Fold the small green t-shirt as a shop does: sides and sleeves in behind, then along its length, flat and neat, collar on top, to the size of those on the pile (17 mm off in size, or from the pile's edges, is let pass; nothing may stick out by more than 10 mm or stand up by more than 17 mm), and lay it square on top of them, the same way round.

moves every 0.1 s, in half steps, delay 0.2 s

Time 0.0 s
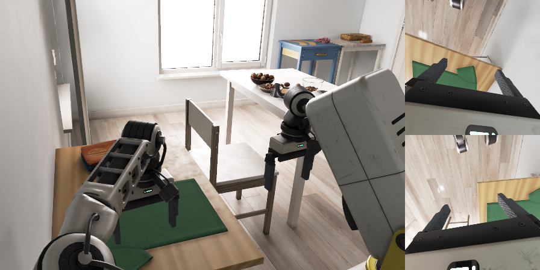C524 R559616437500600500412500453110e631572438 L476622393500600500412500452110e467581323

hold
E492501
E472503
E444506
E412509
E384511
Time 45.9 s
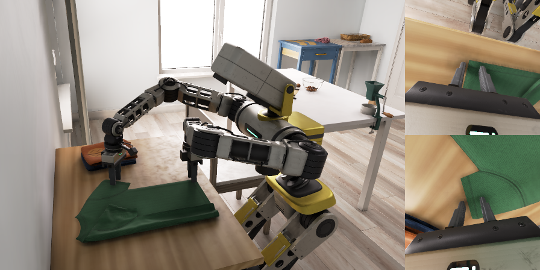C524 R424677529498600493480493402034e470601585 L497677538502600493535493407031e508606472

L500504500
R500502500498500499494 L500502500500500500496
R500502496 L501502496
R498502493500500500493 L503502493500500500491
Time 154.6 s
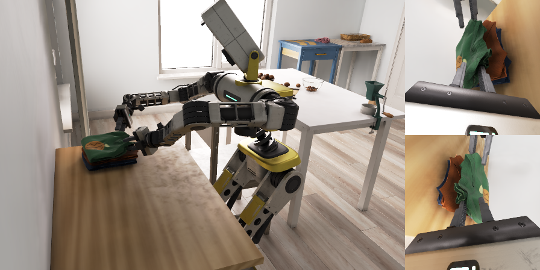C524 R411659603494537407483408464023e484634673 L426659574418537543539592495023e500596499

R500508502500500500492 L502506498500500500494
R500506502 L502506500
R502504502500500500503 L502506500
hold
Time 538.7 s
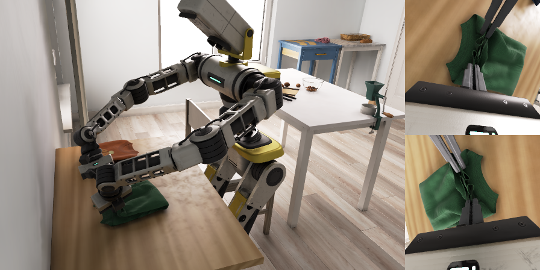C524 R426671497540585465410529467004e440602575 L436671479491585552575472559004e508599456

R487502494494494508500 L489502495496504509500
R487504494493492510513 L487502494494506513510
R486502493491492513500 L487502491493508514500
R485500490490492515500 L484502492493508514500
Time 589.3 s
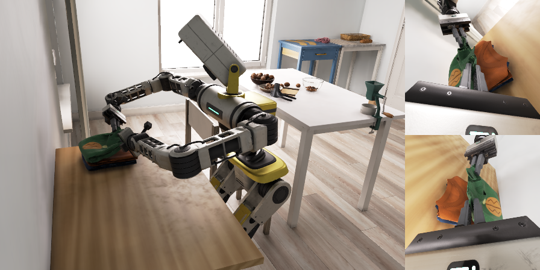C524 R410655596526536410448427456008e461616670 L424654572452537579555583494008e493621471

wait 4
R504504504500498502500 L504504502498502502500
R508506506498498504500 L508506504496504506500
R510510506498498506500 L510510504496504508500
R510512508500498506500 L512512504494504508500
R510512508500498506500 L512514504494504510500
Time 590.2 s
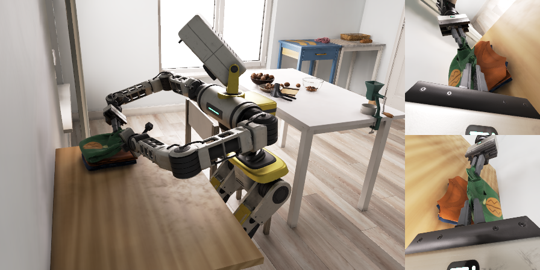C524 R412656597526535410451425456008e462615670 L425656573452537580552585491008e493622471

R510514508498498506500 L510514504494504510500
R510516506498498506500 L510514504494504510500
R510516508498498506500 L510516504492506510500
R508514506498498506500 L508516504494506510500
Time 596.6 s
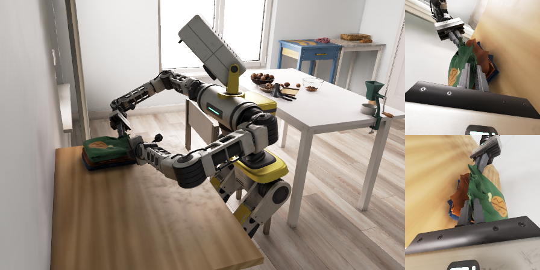C524 R416663600526536410459420456008e463613671 L431663571452538579536591479015e496627468

hold
hold
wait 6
L500500500500500500495
L500502500500500500492
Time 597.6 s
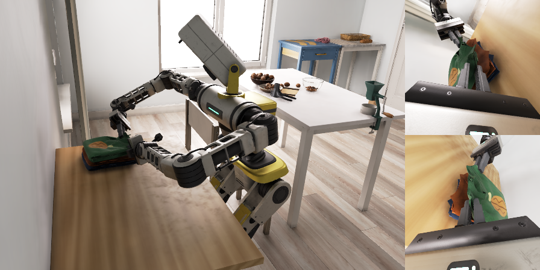C524 R416663600526536410459420456008e463613671 L431662571452538579536591479015e496627468

L500504498
L502504498
hold
hold
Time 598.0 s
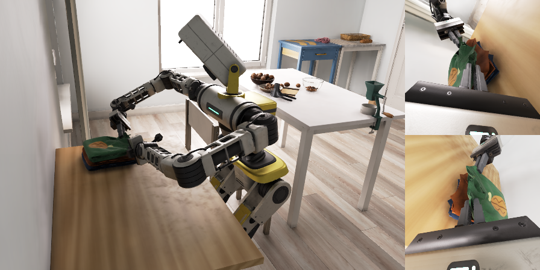C524 R416663600526536410459420456008e463613671 L431663571452538579536591479008e496627468

hold
hold
L500502500
hold
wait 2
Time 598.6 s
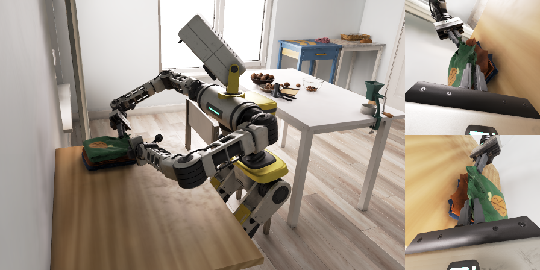C524 R416663600526536410459420456008e463613671 L431663571452538579536591479008e496627468

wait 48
R498500502 L502500498
R496500504
R496500506 L502500496
R496500508 L502500496
R496500508 L502500494
R496500508 L502500494
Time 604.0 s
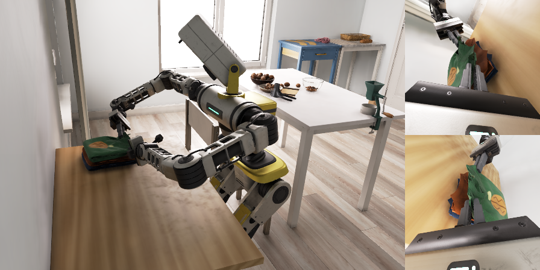C524 R415663601526536410459420456008e463614671 L432663570452538579536591479008e497627467

R494500508 L502500494
hold
R496500506 L502502496
hold
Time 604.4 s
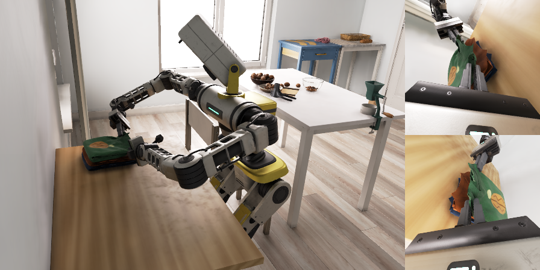C524 R415663602526536410459420456008e463614671 L432663570452537579536591479008e497627467

L502502496
hold
hold
hold
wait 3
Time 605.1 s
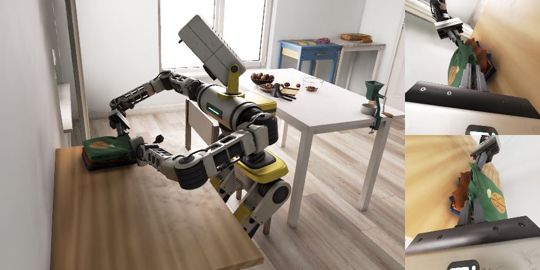C524 R414663602526536410459420456008e463614671 L432663569452537580536591479008e497627467

R496500504500502500504 L500500496500500500504
R496498502500502500509 L500498496500500500510
R498496500 L500496498
R498494498500500500503 L498494502
R498496498
R498498498 L498498500
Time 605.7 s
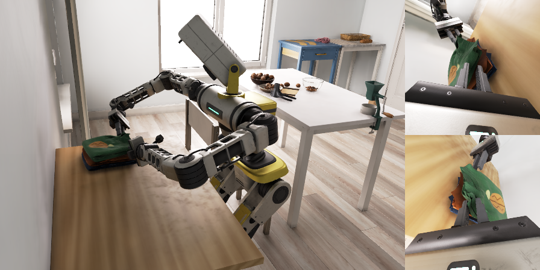C524 R414662603526535410459420457020e463614671 L432662569452537580536591479018e497626466

R500498498 L498498500e498494500
R500498498 L500498500500500500503e498494500
Le500498500
hold
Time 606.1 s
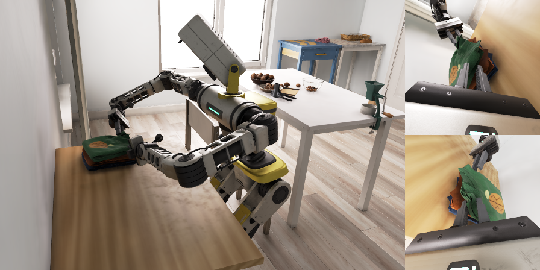C524 R414662602526535410458420457020e463614671 L432662569452537580536591479018e497625467

hold
hold
hold
hold
R500502502500500500494 L500500498
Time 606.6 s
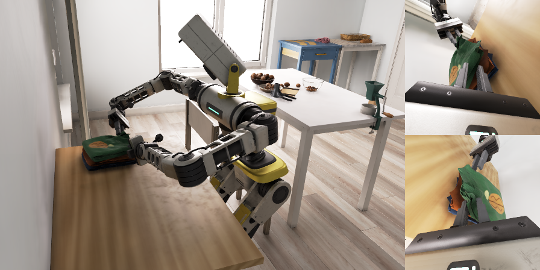C524 R414662602526535410458420457020e463614671 L432662569452537580536591479021e497625467

R502504502500500500490 L502498496
R502504502 L504498492
R502504502500500500495 L506498492
R502504502500500500495 L508498492
L506496490
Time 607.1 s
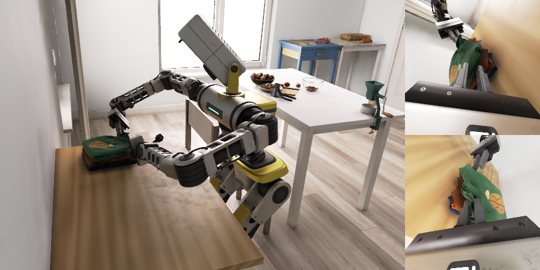C524 R414662602526535410459420457007e463614671 L432661568452537579536591479021e498624465

R502502502 L506496488
L506498490
R502500498 L506498492
R502500496 L506498492
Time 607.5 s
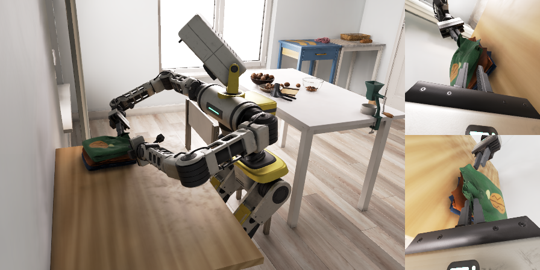C524 R414663603526535410459420457007e463614671 L434661566452537580536591479021e499623463

R502500496 L504498492
R504500494 L504498494
R506500494
R506500494
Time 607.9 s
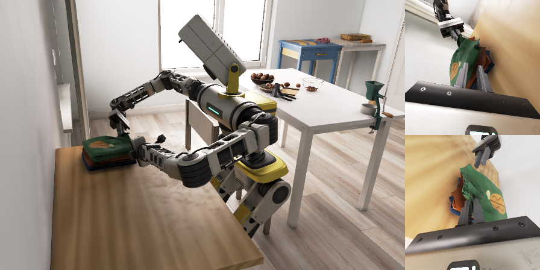C524 R415663602526535410459420457007e463613671 L435660564452537580536591479021e500622462

R504500494
R504500492
R504500492
R504500494
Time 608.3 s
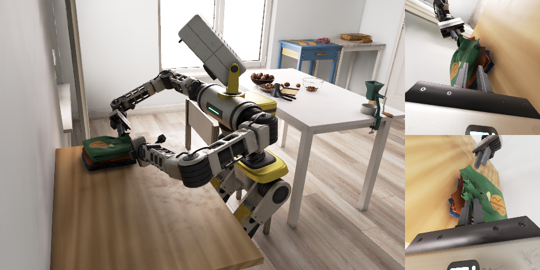C524 R416663601526535410459420457007e463613671 L435660564452537580536591479021e500622462

R504500496
R504500496
hold
hold
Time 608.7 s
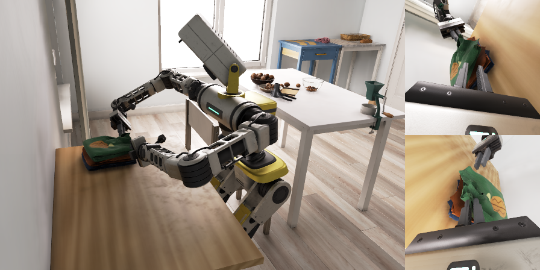C524 R416663599526535410459420457007e464612671 L435660564452537580536591479021e500622462

hold
L498496500494502496500
L498492500486504494500
L498488500480504495500
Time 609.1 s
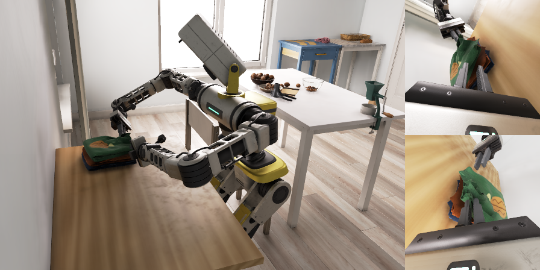C524 R417663599526535410459420457007e464612671 L435660564453539579537590477021e499619462

Re500500502 L498490500478506493503e483442521
L496490502476508491500
L496490504474508491504
L496490506472508491500
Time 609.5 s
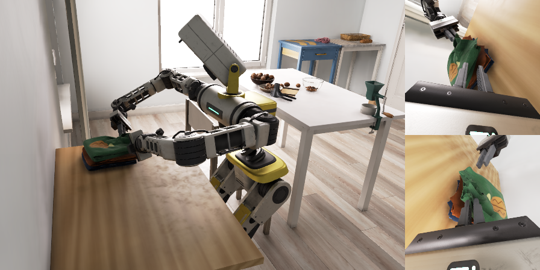C524 R417663599526535410459420457007e464613671 L434658564459554573540583461024e495606466

L494492508470508489500
L494496510470510489500
L494496510470510489503
L492498510468508489500
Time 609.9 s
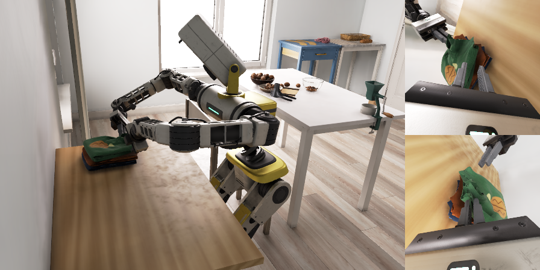C524 R417663599526535410459420457007e464612671 L433656566469572562543568441026e491600474

L492500514466508489500
L491504518468510489500
L489508522468510489500
L489512522468510489500
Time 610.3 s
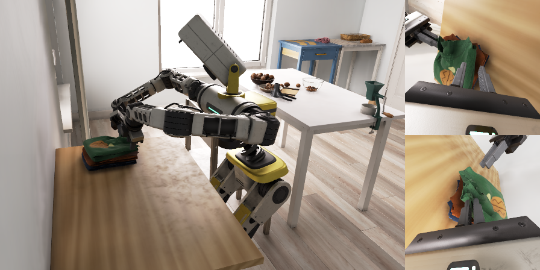C524 R417663599526535410459420457007e464612671 L432656569480588543543548423029e486595488

L491514518470508489500
L494518510478506493500
L496522506486504496500
L498526502492502498500
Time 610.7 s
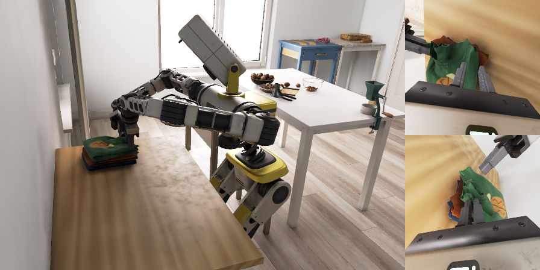C524 R417663599526535410459420457007e464612671 L430659573489596524541526413029e482595505

L500524502494502498500
L500520500
L498516500
L500514500
